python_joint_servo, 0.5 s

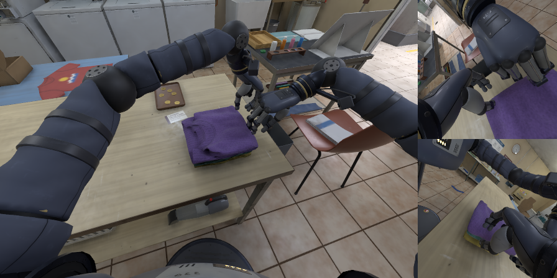R joints 76 50 -69 94 133 -78 -68, 469 -133 959, -10 30 -95, -30 90 32, 27, tips 15 26 124, 24 68 125, 6 68 125, -10 40 67, -21 39 60. L joints 94 3 -82 62 94 -75 -12, 575 -94 960, -7 22 -97, -31 92 23, 27, tips 15 -26 124, 24 -68 125, 6 -68 125, -10 -40 66, -21 -39 59. Torso joints 603. Base. Head 3 50. Camera 127 4 1310, 64 3 -77, 5 -100 0
right.servo_j([1.328, 0.876, -1.202, 1.635, 2.317, -1.365, -1.185])
right.gripper.move(0.027)
right.move_thumb(0.015, 0.026, 0.124)
right.move_index(0.024, 0.068, 0.125)
right.move_middle(0.006, 0.068, 0.125)
right.move_ring(-0.010, 0.040, 0.067)
right.move_little(-0.021, 0.039, 0.060)
left.servo_j([1.636, 0.047, -1.438, 1.090, 1.649, -1.312, -0.206])
left.gripper.move(0.027)
left.move_thumb(0.015, -0.026, 0.124)
left.move_index(0.024, -0.068, 0.125)
left.move_middle(0.006, -0.068, 0.125)
left.move_ring(-0.010, -0.040, 0.066)
left.move_little(-0.021, -0.039, 0.059)
torso.move(0.603)
base.move(0.000, 0.000, 0.000)
head.move(0.054, 0.874)

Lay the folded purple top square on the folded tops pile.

right.servo_j([1.383, 0.863, -1.207, 1.647, 2.277, -1.397, -1.130])
right.move_ring(-0.010, 0.040, 0.066)
left.servo_j([1.637, 0.085, -1.410, 1.141, 1.648, -1.283, -0.193])
left.move_thumb(0.015, -0.025, 0.124)
left.move_ring(-0.010, -0.041, 0.065)
left.move_little(-0.020, -0.039, 0.059)
torso.move(0.604)
base.move(0.000, 0.000, -0.001)
